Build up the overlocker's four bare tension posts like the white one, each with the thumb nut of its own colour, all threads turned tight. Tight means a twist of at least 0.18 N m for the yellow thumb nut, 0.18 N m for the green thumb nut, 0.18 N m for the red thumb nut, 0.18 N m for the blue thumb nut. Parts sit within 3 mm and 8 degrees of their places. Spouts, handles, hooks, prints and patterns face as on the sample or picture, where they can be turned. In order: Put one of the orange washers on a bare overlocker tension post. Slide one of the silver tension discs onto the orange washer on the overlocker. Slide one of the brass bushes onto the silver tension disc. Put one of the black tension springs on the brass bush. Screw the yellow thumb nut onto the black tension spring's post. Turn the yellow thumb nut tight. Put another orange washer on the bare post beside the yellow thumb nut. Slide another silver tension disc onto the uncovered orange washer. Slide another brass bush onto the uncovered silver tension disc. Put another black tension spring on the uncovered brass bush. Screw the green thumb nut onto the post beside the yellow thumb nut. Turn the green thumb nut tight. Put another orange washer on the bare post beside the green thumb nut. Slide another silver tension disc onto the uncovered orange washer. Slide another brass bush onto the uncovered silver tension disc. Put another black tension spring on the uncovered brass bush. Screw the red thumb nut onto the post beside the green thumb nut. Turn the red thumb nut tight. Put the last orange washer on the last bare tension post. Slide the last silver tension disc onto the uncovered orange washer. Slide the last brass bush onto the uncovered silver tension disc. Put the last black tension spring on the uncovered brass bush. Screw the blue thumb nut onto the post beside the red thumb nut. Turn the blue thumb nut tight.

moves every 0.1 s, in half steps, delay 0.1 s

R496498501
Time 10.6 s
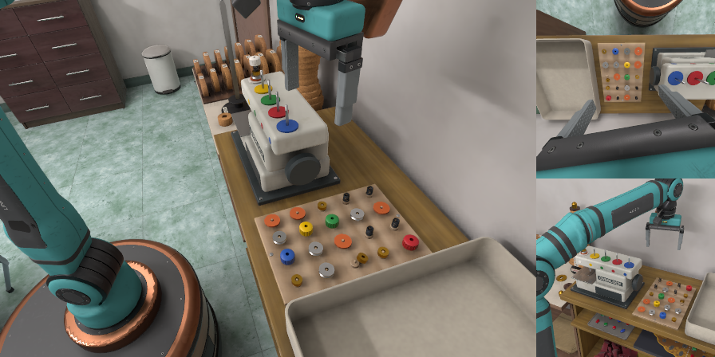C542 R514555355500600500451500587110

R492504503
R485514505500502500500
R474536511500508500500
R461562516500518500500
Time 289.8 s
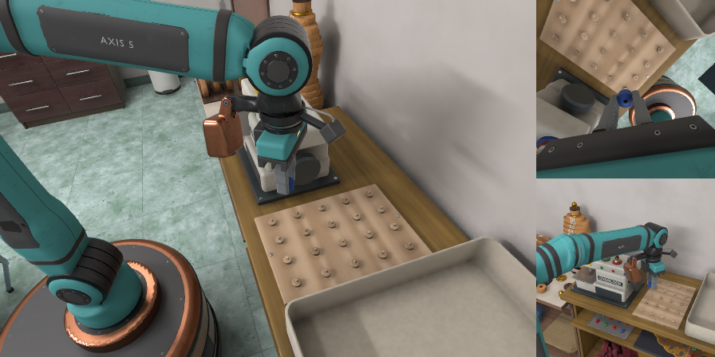C542 R502593362500600499469499405024

R505398607502458499500
R505402609502460499500
R507416608500464500500
R506436600500470500500
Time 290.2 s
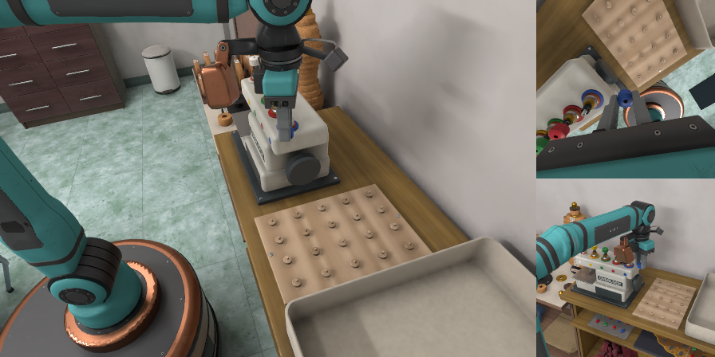C542 R503577379500600499492499400024

R503466580503478501500
R502494552
R498510529
R498510513500498500500
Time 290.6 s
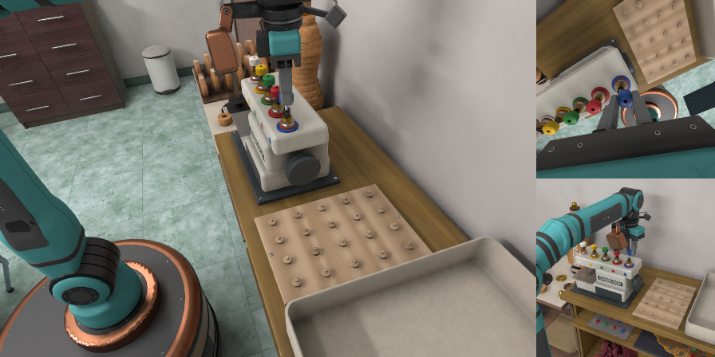C542 R504572391500600500503500400024

R498506505
hold
hold
hold
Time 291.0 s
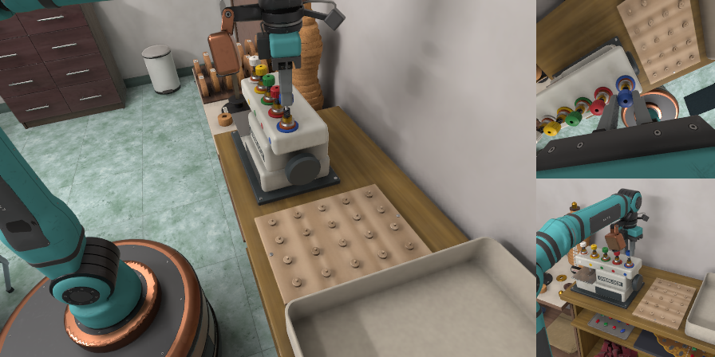C542 R504574392500600500504500400024

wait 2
R498500501
R497504499
R497508499
R497510499
R498510501
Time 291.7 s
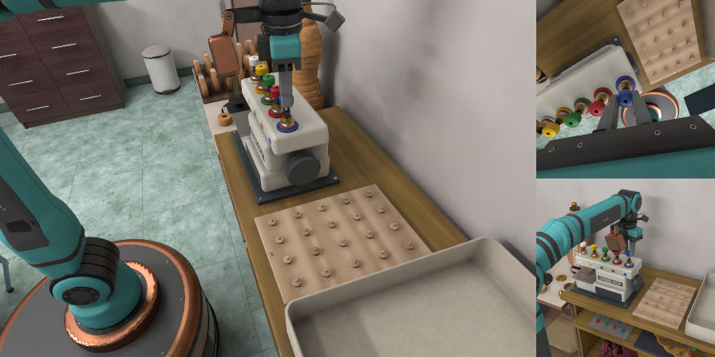C542 R504575392500600500504500400024

R498508501500508500500
R498506501500542500500
R498502501500584500500
R498502501499620498500
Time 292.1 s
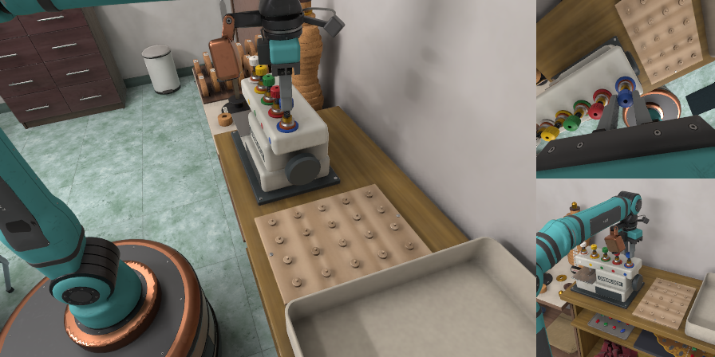C542 R504576392500600500493500400024

R498502501499638498500
R497502499500646500500
R497502499500650500500
R497502499500652500500
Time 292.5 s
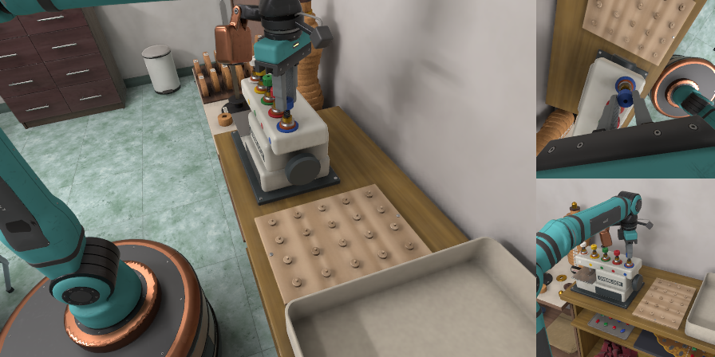C542 R504576392500600500427500432024

R497502499500652500500
R497502499500652500500
R497502499500652500500
R497502499498652501500
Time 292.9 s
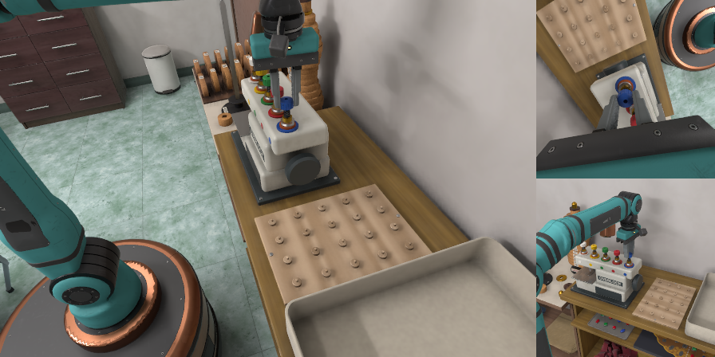C542 R504576392500600500400500509024

R496502499498652501500
R496502499498652501500
R496502499500652500500
R496502499500650500500
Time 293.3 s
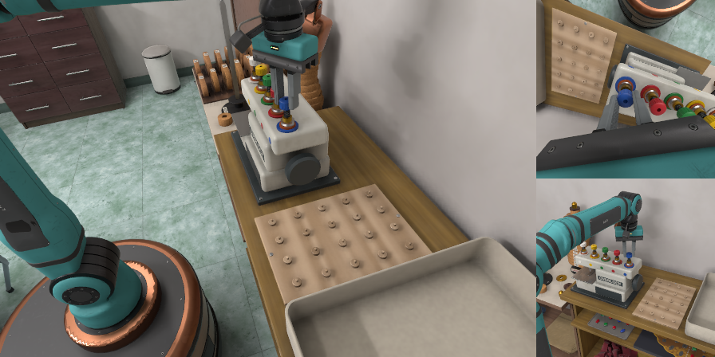C542 R504576392500600500440500580024

R496502499500650500500
R496502499500652500500
R496502499501652502500
R496502499501652502500
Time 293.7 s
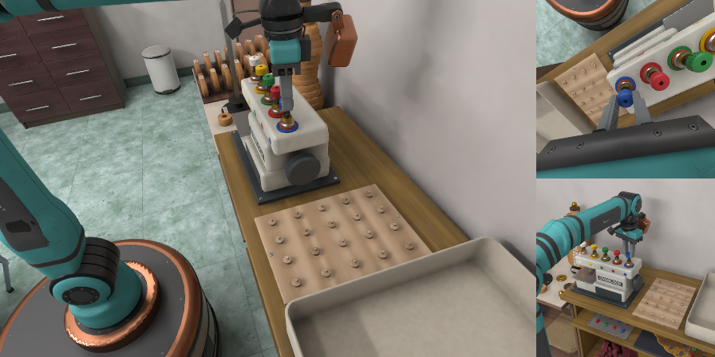C542 R505576392501600500519500598024

R496502499501652502500
R496502501500652500500
R496500501500652500500
R496500501500652500500
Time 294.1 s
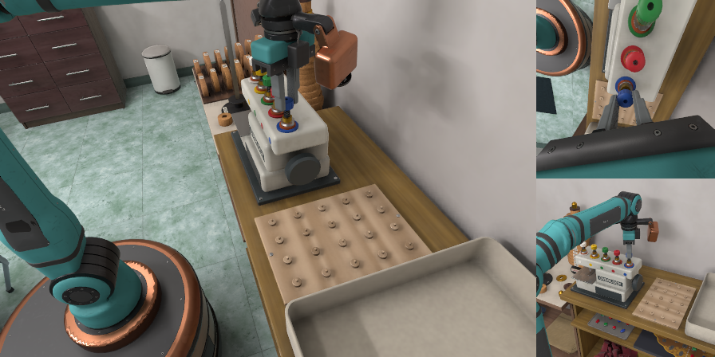C542 R504576392500600500586500551024

R496500501500652500500
R496500501500650500500
R496500501500650500500
R496500501502652499500
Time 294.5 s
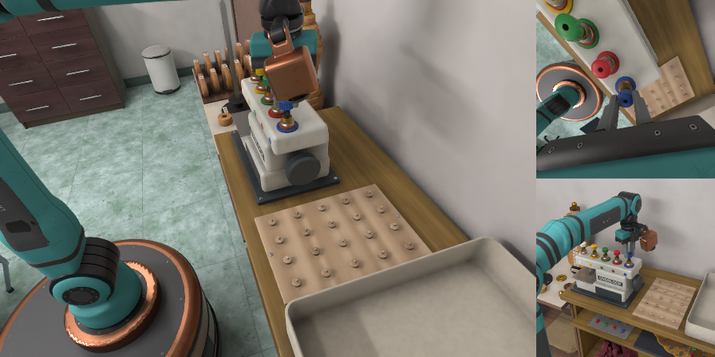C542 R504576392500600499596500471024

R496500501502646499500
R498500501500618500500
R498500501500582500510
R498500501500546500500
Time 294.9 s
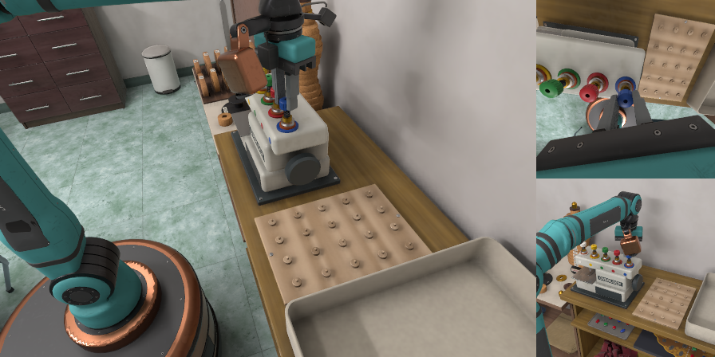C542 R504576392500600500550500414024

hold
hold
R496498499502500499500
R497496499502484499500
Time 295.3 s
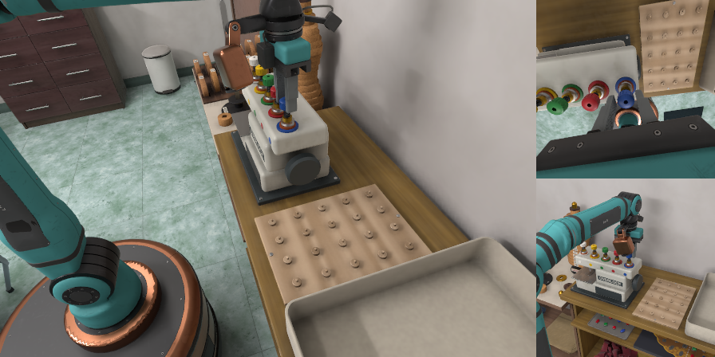C542 R504576392500600500538500407034

R498496501500464500500
R498496501500428500500
R498498501500394500500
R497498499500368500500
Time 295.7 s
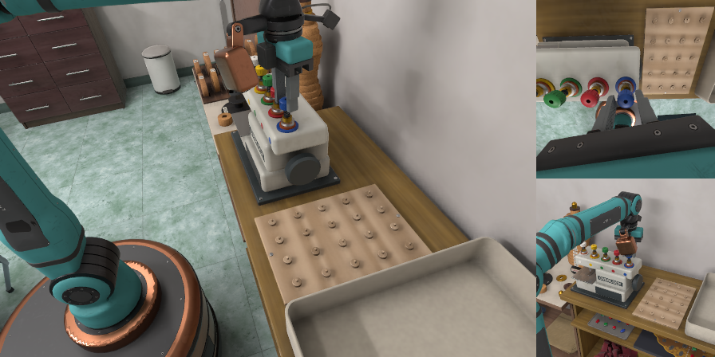C542 R504576392500600500559500419034

R497498499500358500500
R498496501499354498500
R498496501499352498500
R498496501500350500500
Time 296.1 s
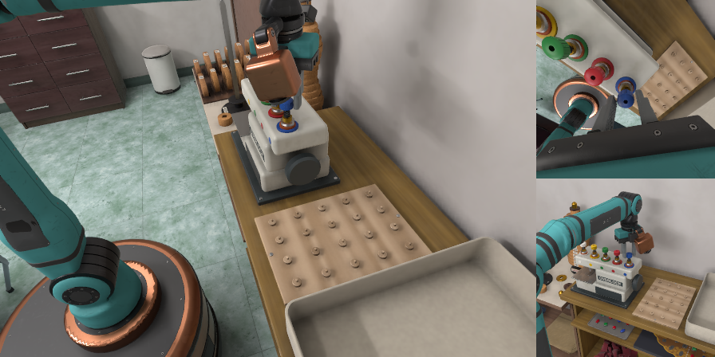C542 R504576392500600500599500484034

R497498499500350500500
R497498499500352500500
R497498499502352499500
R497498499502352499500
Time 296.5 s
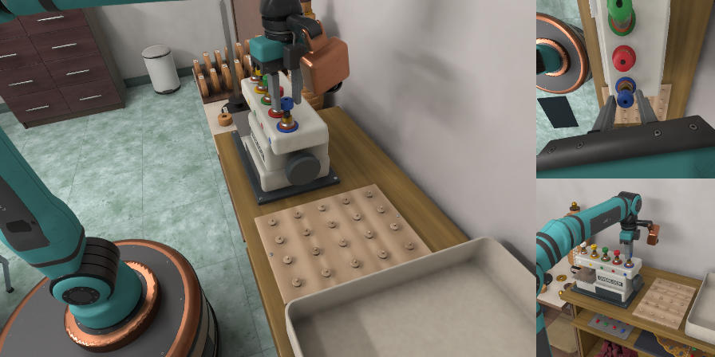C542 R504576392500600500578501562034

R498498501502352499500
R498498501500352500500
R498498501500352500500
R497498499500352500500
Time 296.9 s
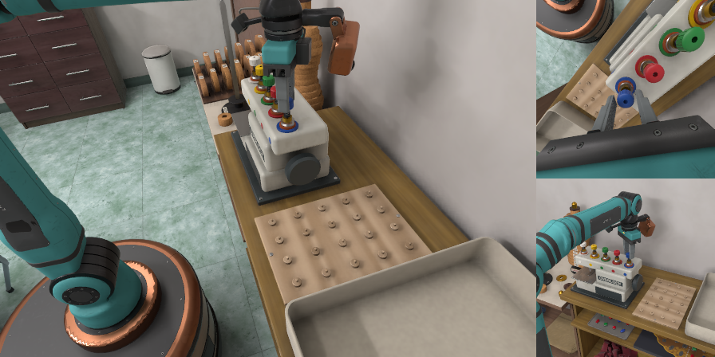C542 R504576392500600500507500600034

R497498499502352499500
R497498499502350499500
R498498501500350500500
R498498501500352500500
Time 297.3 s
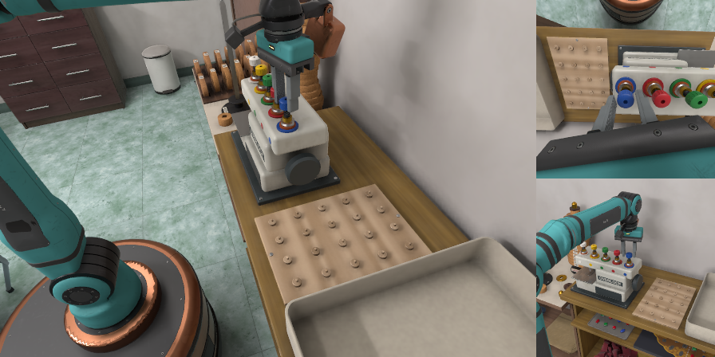C542 R504576392500600500431500573034

R498496501500352500500
R497496499500352500500
R497496499500352500500
R497498499500352500500
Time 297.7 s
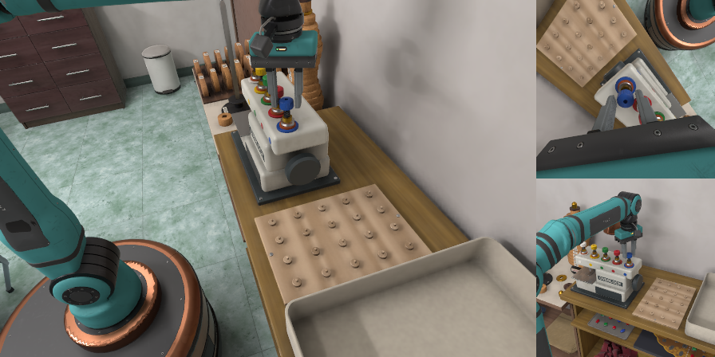C542 R504576392500600500400500498034

R498498501501352502500
R498498501500352500500
R498498501500350500500
R497498499500350500500
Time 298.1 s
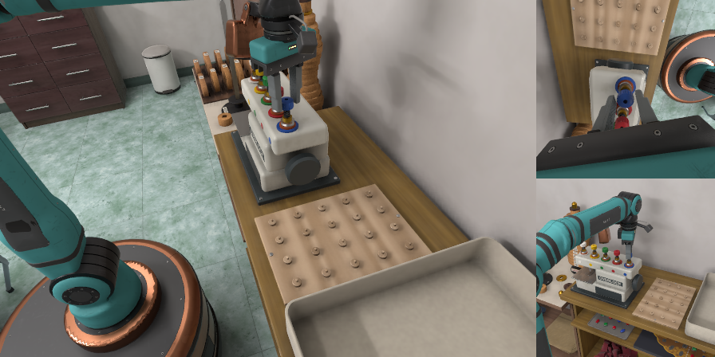C542 R504576392500600500433500425034

R497498499498358501500
R498498501498398501500
R498498501500442500500
hold
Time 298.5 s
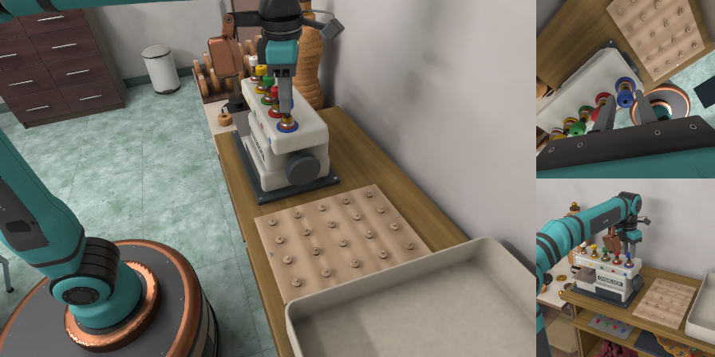C542 R504576392500600500498500400034

hold
hold
hold
hold
R497498499500500500466
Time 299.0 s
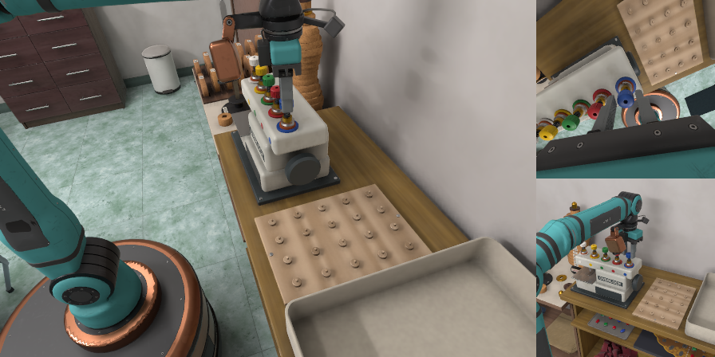C542 R504576392500600500504500400034

hold
hold
hold
R498498501500524500500
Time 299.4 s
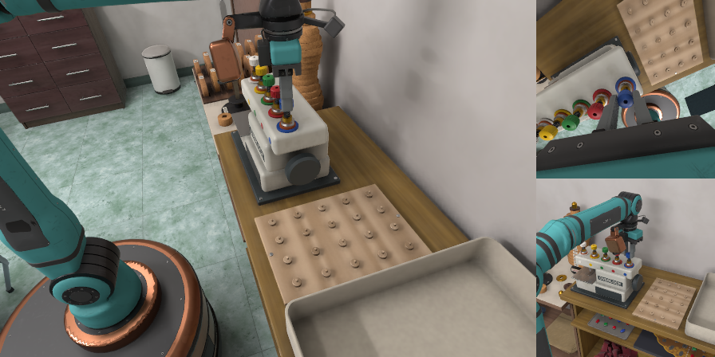C542 R504576392500600500504500400025

R498498501500564500500
R498498501500604500500
R498498501500630500500
R498498501500642500500
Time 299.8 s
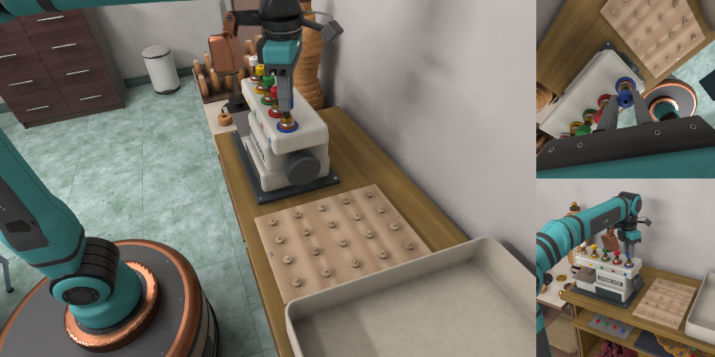C542 R504576392500600500459500409025

R497498499500648500500
R497498499500650500500
R497498499500650500500
R497498499500650500500
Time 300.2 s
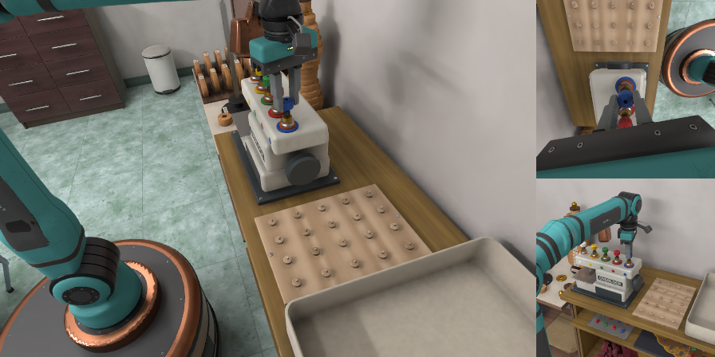C542 R504576392500600500405500468025

R497496499500650500500
R498496501500650500500
R498496501500650500500
R498496501500650500500
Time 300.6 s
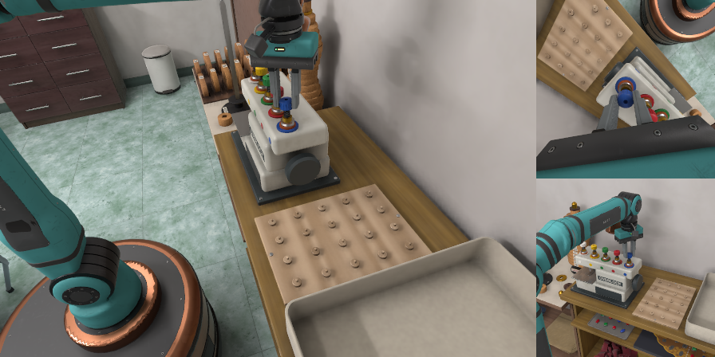C542 R504576392500600500413500549025

R497496499500650500500
R497496499500650500500
R497496499500652500500
R497496499500652500500
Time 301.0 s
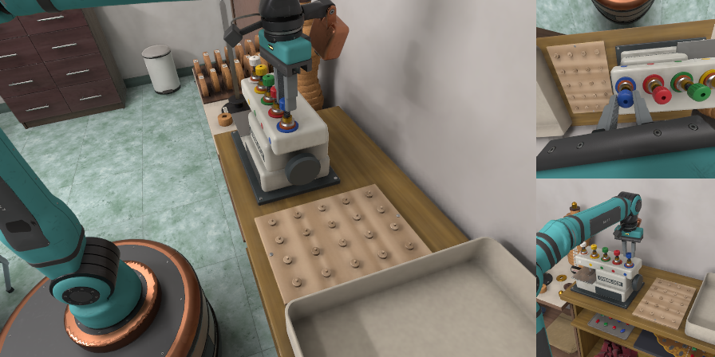C542 R504576392500600500478500598025

R498496501500650500500
R498496501500650500500
R498496501500650500500
R498496501500650500500
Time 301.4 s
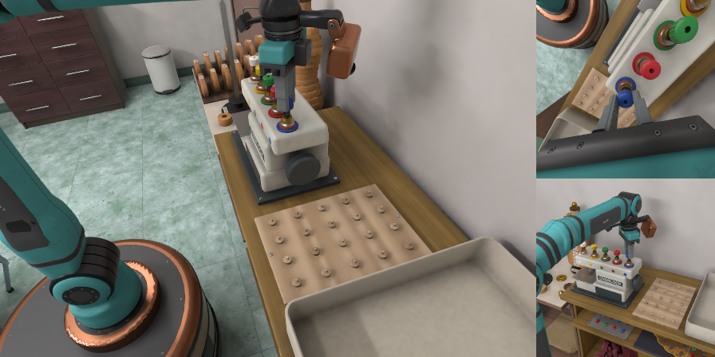C542 R504576392500600500558500582025

R498496501500650500500
R498496501500650500500
R498496501500650500500
R498496501500652500500
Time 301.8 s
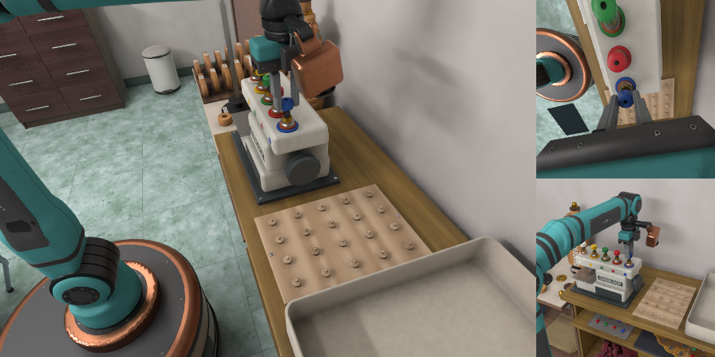C542 R504576392500600500599500512025

R498496501500652500500
R498496501500650500500
R498496501500650500500
R498496501500632500500
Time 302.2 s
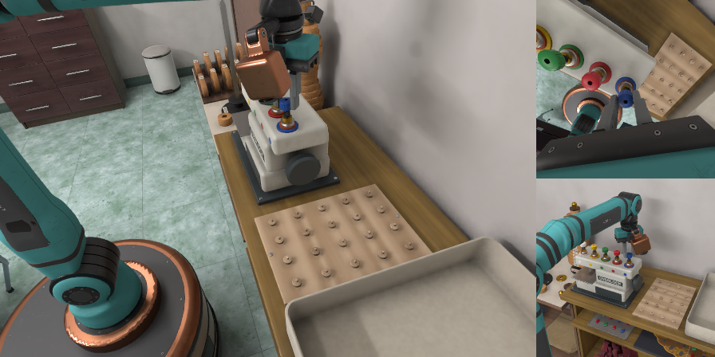C542 R504576392500600500575500434025

R498496501500598500500
R498496501500560500510
R498496501500530500509
hold
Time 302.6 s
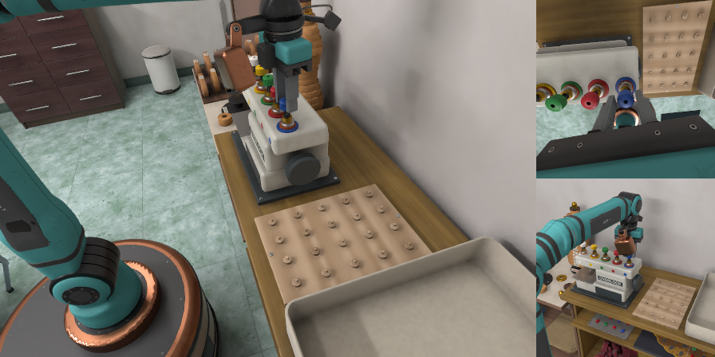C542 R504576392500600500540500408034

hold
R497498499500494500500
R497498499500478500500
R497500499500448500500
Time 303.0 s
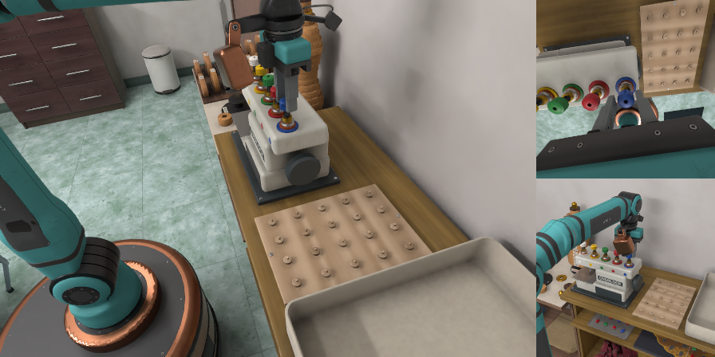C542 R504576392500600500541500409034

R497500499500410500500
R498498501500378500500
R498498501499360498500
R498498501499354498500
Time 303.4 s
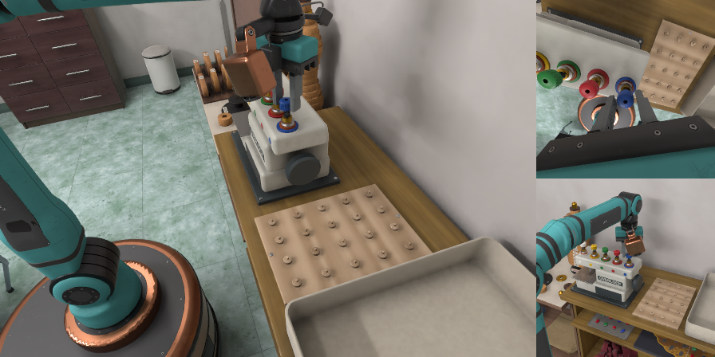C542 R504576392500600500584500446034

R497498499500352500500
R497498499500352500500
R497498499500352500500
R496498501502352499500
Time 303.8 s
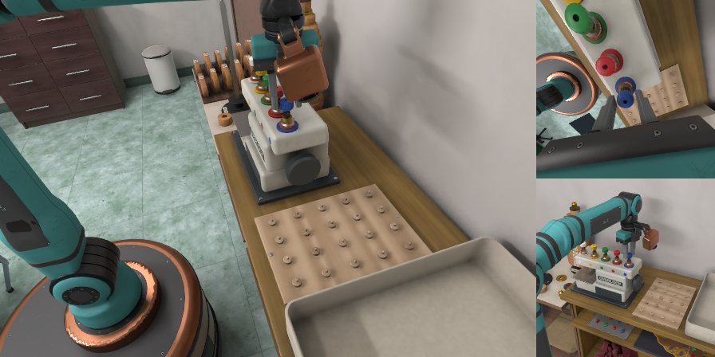C542 R504576392500600500597501526034

R496496501502352499500
R498496501500352500500
R497498499500352500500
R497498499500352500500
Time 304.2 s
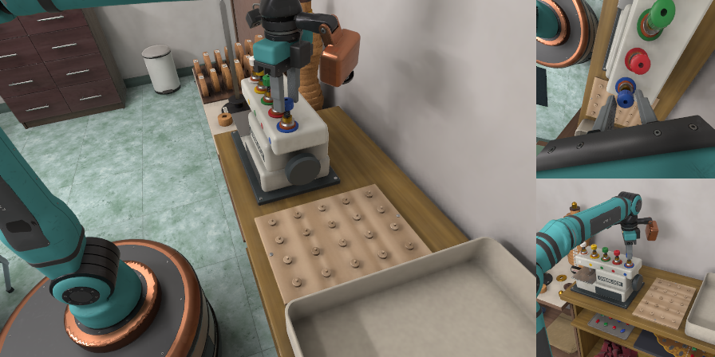C542 R504576392499600500547501588034

R497498499502352499500
R497498499502350499500
R498498501502350499500
R498498501500352500500
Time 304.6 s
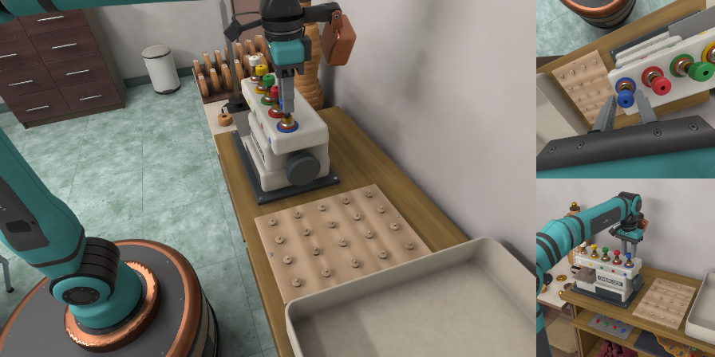C542 R504576392500600500466500594034

R498498501500352500500
R497498499500352500500
R497498499500352500500
R497496499500352500500
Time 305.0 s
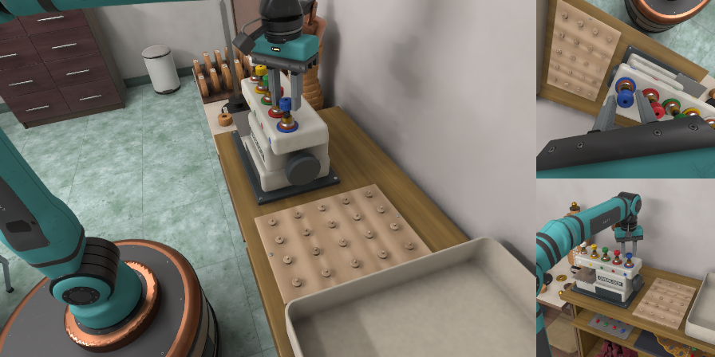C542 R504576392500600500408500539034

R498496501500352500500
R498498501501350502500
R498498501501350502500
R497498499501350502500
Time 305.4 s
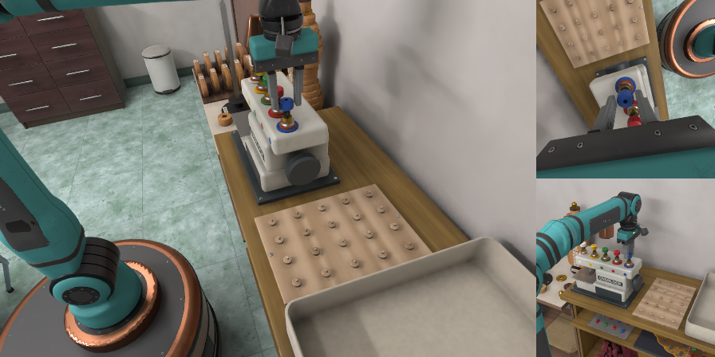C542 R504576392500600500409500458034

R497498499500352500500
R497498499500352500500
R498498501500352500500
R498498501500376500500
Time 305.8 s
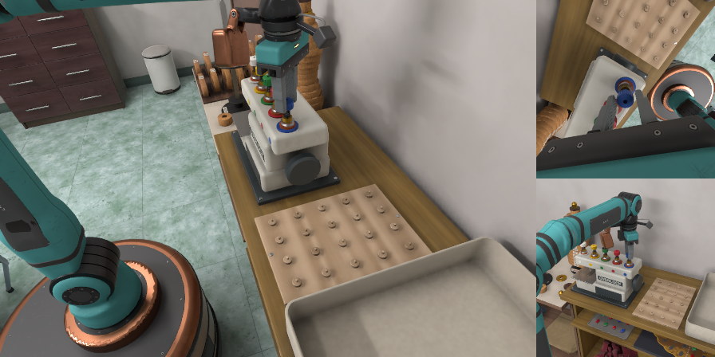C542 R504576392500600500469500405034

R498498501500420500500
hold
hold
hold
